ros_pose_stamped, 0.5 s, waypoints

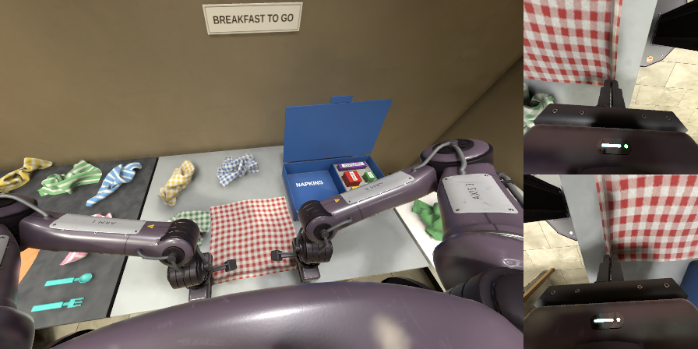R 232 -151 22, 0 0 -100, 100 -1 0, 2. L 226 141 23, 0 0 -100, -100 0 0, 2. Base. Head -8 52. Camera 129 -11 669, 61 -9 -79, -14 -99 0
right_pose: {position: {x: 0.2315, y: -0.1514, z: 0.0224}, orientation: {x: -0.709, y: -0.705, z: -0.001, w: 0.001}}
right_gripper: {position: 0.0022}
left_pose: {position: {x: 0.2263, y: 0.1412, z: 0.0226}, orientation: {x: -0.707, y: 0.708, z: -0.002, w: 0.002}}
left_gripper: {position: 0.0023}
base: {forward: 0.0000, left: 0.0000, turn_left: 0.000}
head: {pan: -0.139, tilt: 0.906}

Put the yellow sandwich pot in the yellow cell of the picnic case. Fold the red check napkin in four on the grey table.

right_pose: {position: {x: 0.2609, y: -0.1499, z: 0.0615}, orientation: {x: -0.711, y: -0.703, z: 0.002, w: -0.001}}
right_gripper: {position: 0.0034}
left_pose: {position: {x: 0.2557, y: 0.1419, z: 0.0618}, orientation: {x: -0.707, y: 0.707, z: 0.000, w: 0.002}}
left_gripper: {position: 0.0000}
base: {forward: 0.0000, left: -0.0002, turn_left: 0.000}
